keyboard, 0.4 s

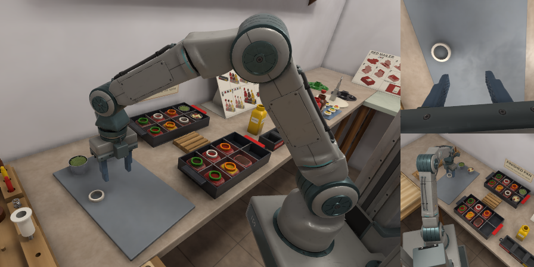R -181 476 518, 1 100 0, 72 0 70, 57. Base. Camera 578, 6 53 85, 99 -12 0

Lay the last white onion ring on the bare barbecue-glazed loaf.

> a51 f17 s14
